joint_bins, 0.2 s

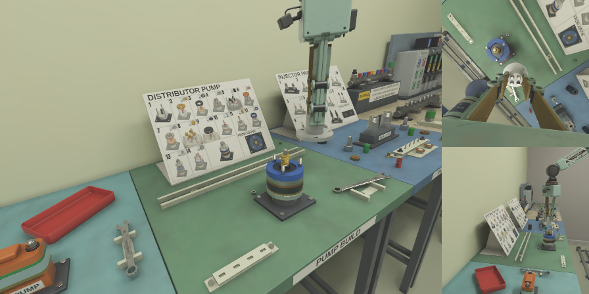R joints 42 23 100 -1 58 -35, 555 -480 208, -1 -1 -100, -10 -99 1, 39. Torso joints 9. Base. Camera 695 54 344, 17 -91 -37, -99 -15 -9

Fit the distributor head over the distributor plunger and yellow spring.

115 128 124 128 131 149 46 128 128 128 128
